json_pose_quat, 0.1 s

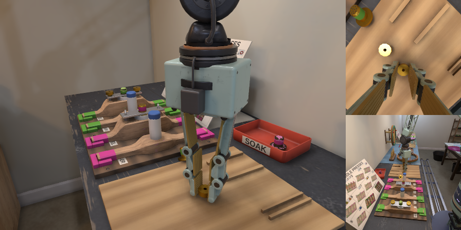R 613 -361 23, 0 0 -100, 54 -84 0, 25. Camera 398 -697 329, 38 85 -37, 90 -42 -3
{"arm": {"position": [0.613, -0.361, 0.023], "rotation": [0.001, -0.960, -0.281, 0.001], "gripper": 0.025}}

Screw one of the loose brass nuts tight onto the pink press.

{"arm": {"position": [0.613, -0.359, 0.047], "rotation": [0.001, -0.954, -0.301, 0.001], "gripper": 0.016}}
